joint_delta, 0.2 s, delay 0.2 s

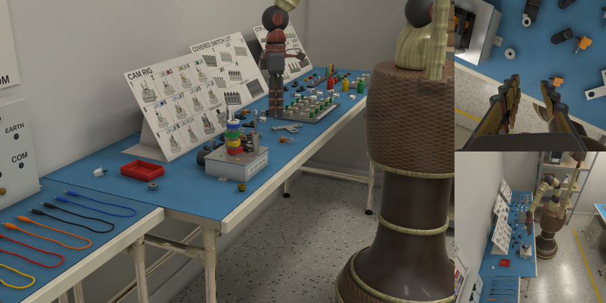R joints -41 15 38 93 11 33 9, 420 373 134, -5 10 -99, 38 -92 -11, 37. Torso joints 281. Base. Camera -128 1924 615, 39 -85 -35, -91 -41 -2

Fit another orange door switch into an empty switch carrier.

R567493561540585403473500 B500500500
